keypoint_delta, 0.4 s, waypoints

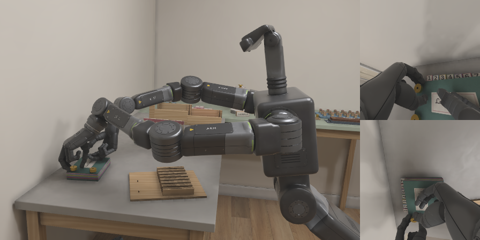R -323 409 1138, -66 32 -68, 23 95 23, 13, tips 15 33 124, 23 61 125, 6 61 125, -10 40 66, -21 39 60. L -349 432 1066, 0 100 0, 92 0 40, 28, tips 15 -27 125, 24 -67 126, 6 -72 127, -10 -40 66, -22 -39 59. Base. Camera 477, 1 23 97, 100 -4 0

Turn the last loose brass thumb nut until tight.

R500516502499489497502504500t500500500i500500500m501516502r500500500l500499500 L488501479496500498504500502t500500500i500501500m500505498r500500500l501500500 B500500499
